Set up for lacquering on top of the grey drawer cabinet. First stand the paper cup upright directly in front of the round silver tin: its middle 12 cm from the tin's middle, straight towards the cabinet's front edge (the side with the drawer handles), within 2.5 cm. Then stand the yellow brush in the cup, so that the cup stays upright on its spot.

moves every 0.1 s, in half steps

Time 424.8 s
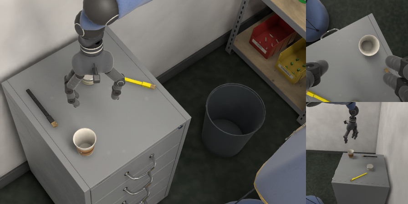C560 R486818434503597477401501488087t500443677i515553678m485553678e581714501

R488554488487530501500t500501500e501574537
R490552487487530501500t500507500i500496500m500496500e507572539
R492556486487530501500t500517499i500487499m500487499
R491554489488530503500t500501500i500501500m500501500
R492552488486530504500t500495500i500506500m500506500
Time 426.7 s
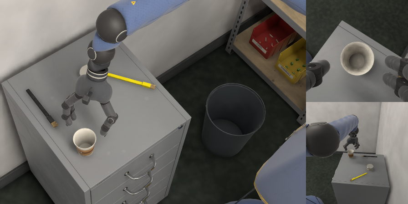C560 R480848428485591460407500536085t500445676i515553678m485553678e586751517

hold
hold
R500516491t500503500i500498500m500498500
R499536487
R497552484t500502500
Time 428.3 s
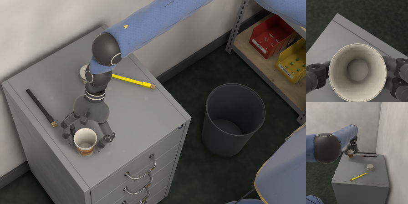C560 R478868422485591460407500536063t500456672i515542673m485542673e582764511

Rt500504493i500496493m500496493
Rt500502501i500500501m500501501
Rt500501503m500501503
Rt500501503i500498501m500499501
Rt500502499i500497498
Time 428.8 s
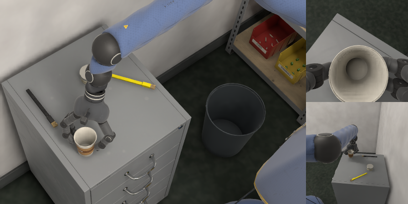C560 R478868422485591460407500536059t500458669i515540669m485540669e582764511

hold
Rt500502498m500499499
hold
R501496502
R505482511
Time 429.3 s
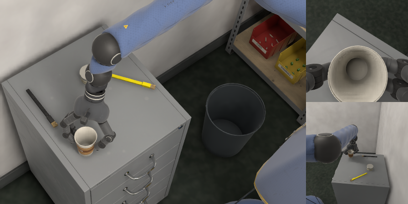C560 R478868423485591460407500536058t500459668i515539668m485538668e582764511

R511468524
R521464550e530474537
R530468574e543474551
R534478590e550478556
R537490591
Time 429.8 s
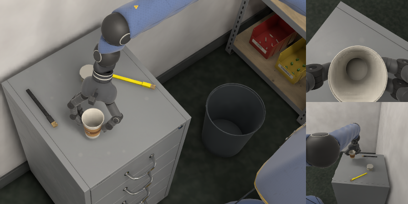C560 R483861435485591461407500536057t500459668i515539668m485538668e591758522

R535494592
R534498588
R533504586e545492541
R531510583
R525514564
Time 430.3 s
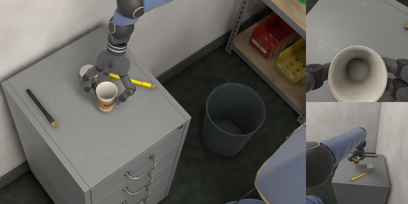C560 R494861463484590460407500536057t500459668i515539668m485538668e606755535

R518518540m500499499
R506506517
R502500504
Rt500502499m500499499
hold
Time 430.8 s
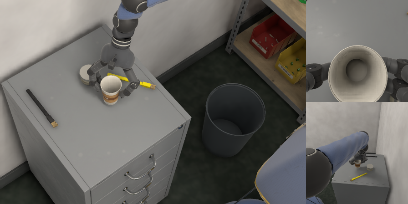C560 R496864468485590460407500536057t500459667i515539667m485538667e609757538

R499498498i500498499
hold
hold
R498498496
hold
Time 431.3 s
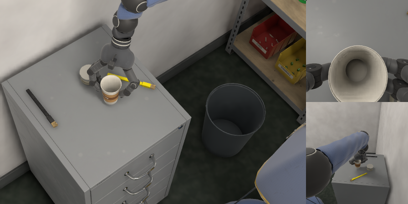C560 R496864469485591460407500536056t500460667i515538667m485538666e609757538

hold
R499498498
hold
R499504498
R501516497
R501524497
R501526497
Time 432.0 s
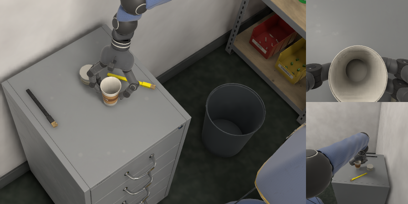C560 R496866469485591460407500536056t500460667i515538667m485538666e608759537

R500520496i500499500
Rt500499500i500500501m500500501
Rt500499502i500502503m500502503
Rt500497505i500503505m500503505
Rt500496507i500504506m500504506
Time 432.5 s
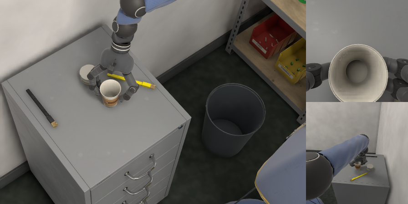C560 R496870468485591460407500536060t500458669i515541670m485540669e608761537

R499498498t500492508i500506507m500505507
Rt500493505i500507506m500508507
hold
hold
Ri500501500
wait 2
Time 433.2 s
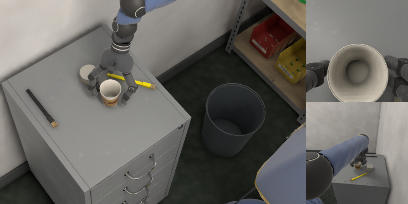C560 R496870468485591460407500536078t500449677i515550678m485550678e608761537

R499486498500498500500t500498500i500502500m500502500
R499472498500494500500
R499466498500490500500
R500466496500484500500e482464490
R498460496502474499500e471454480
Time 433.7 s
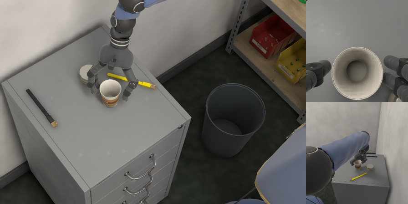C560 R496864468488590459404500529082t500447677i515551678m485551678e607755536

R497454499502466499500e465446472
R502452504504460498500e463442471
R509450509504458500500t500504500i500496500m500496500e467436467
R519456518506456499500t500511491i500488489m500488489
R529466524506456499500t500512488i500488488
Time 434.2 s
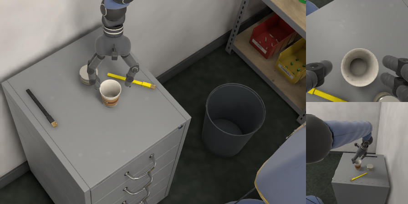C560 R498852471503592461400499492071t500452675i515545675m485546676e599739529

R530472528507456501500t500512485i500487485m500487484
R534486531509458500500t500511489i500489491m500489490
R536496530510458502500i500489495m500490494
R536502530511456504500i500491499m500491499e487454475
R536510530511456504500t500502500m500495500e487458475
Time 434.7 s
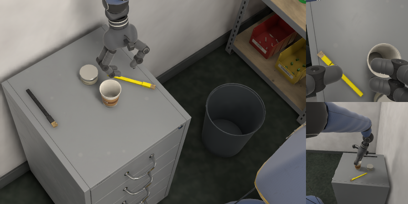C560 R507849479513594470410499457038t500468658i515528661m485529660e597724524

R535516528511458506500t500503501i500495500m500495500e491464480
R532522527512458508500t500506501
R530524523513460509500t500504499i500499499m500499499
R528532518512460512500t500509496i500494497m500494497
R525536517510458513500t500500499i500499499m500499499
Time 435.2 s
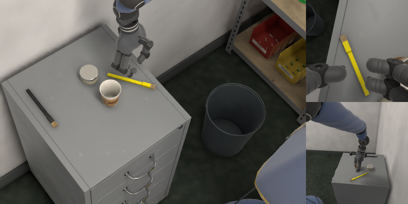C560 R516856487514598488436500423024t500475657i515521659m485522659e598716522

R520538515511458515500t500505498i500495498m500494498
R517540512509460516500t500499502i500503502m500502502e506496504
R514542507507464516500t500500502e509502509
R512542503507470515500e508514514
R507538501505480511500i500501500e507536521
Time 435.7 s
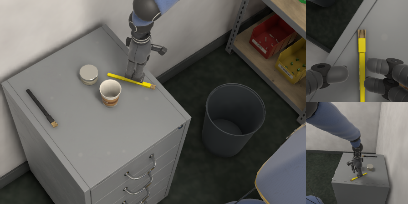C560 R520868491503600499468500405023t500477659i515522660m485522660e600716524

R504534500502488505500e510550526
R502518499e506538517
hold
R498496496
hold
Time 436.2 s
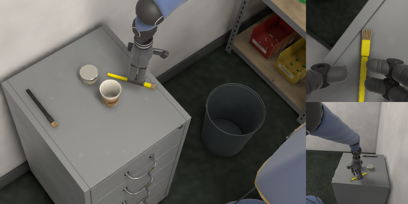C560 R521873492500600500473500404023t500476659i515522660m485522660e601722527

hold
hold
R491512489
R482526480
R481538482500498500500
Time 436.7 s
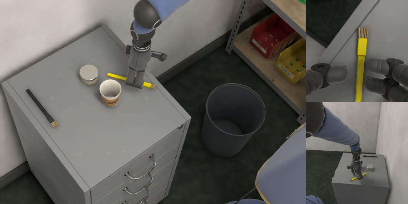C560 R519876490501600500473500404023t500476659i515522660m485522660e599725526

R483538492
R489532501
R496522506
R501510513e502508504
R505502520e504502505
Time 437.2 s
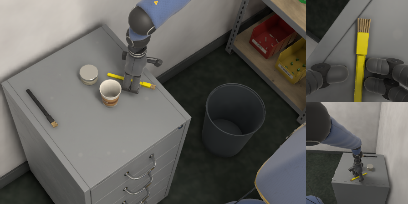C560 R517884491500600500473500404023t500476659i515522660m485522660e596731525

R506498523
R508498523
R506498523
R505498522
R503498512
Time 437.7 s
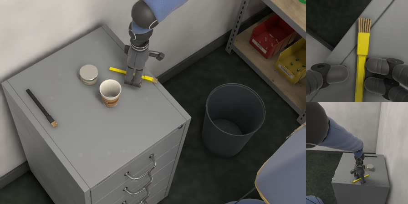C560 R518884497500600500473500404023t500476659i515522660m485522660e600730528

hold
hold
R484492494e496518500
R467486495e494532501
R452490502
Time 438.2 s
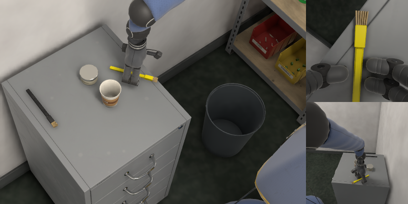C560 R515882498500600500473500404023t500476659i515522660m485522660e599733528

R444498508
R445500510
R454504510501498502500
R469508505
R486510502
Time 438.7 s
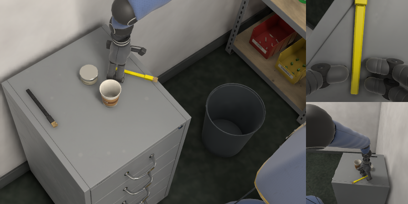C560 R503883501500600499474500403023t500476659i515522660m485522660e593738523

R496506500
hold
hold
R499500498t500505500i500495500m500495500
R499498498
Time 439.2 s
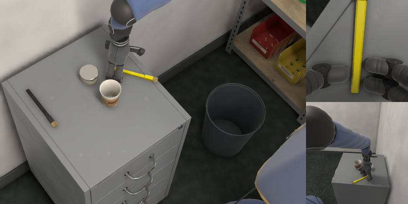C560 R502884501500600500474500403018t500479658i515520660m485520660e592738522

Ri500495500
Rt500503500i500495500m500495500
Ri500495500
Rt500503500i500495500m500495500
Rt500498500i500501500m500499500
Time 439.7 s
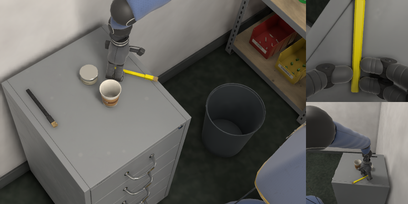C560 R502884501500600500474500403009t500483659i515514660m485514660e592738522

Rt500501499i500499499m500499499
Rt500504497i500497498m500497498
Rt500507496i500495497m500496497
Rt500506497m500496498
Rt500506498i500495498m500495498
hold
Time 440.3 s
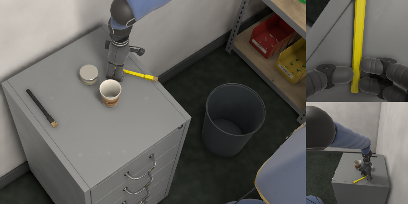C560 R502884501500600500474500403007t500484657i515513659m485513659e592738522

hold
Rt500506497i500494498
hold
R501492497
R501480497
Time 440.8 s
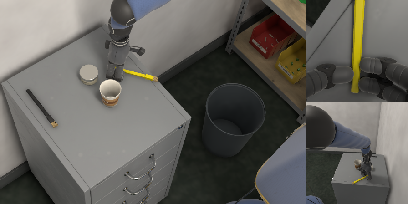C560 R502883501500600500474500403007t500484658i515513660m485513659e592738522

R501458497
R498436496e502460495
R499424494502502508500e520450511
R500418491501502522500t500506497i500494497m500495498e553450539
R503422492501504537500e585460567
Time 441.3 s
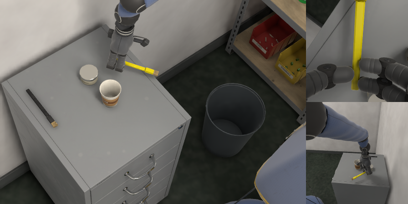C560 R502865500489599501473498404005t500484658i515512660m485512659e599726527

R505432491502504548500e601476577
R504436489501504555500e609494580
R504440485499504555500e609508576
R501442482499504555500e601522566
R500442480497504556500e596540562
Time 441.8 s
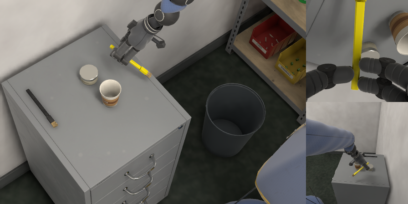C560 R501848497443582504473486405005t500484658i515512660m485512659e626722545

R499444478497504556500e595558560
R499446478498506558500e588576554
R499450478499506555500e578588546
R496454477497504552500e565596536
R495458476497502547500
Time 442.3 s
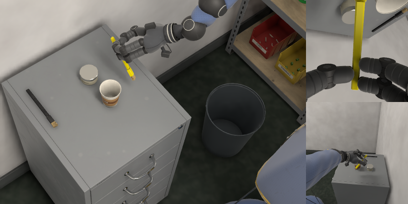C560 R500833492412546507478473406005t500484658i515512660m485512659e646739557

R495462476497502546500
R494466477498504543500
R493468475498504543500e504616498
R490468469497504546500e483626486
R489476466498504543500
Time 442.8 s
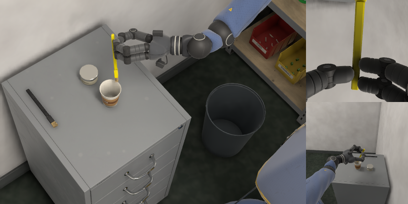C560 R498823485401512509487464408005t500484658i515512660m485512659e649765558

R490494469499504531500
R493510475500502520500
R496510482
hold
hold
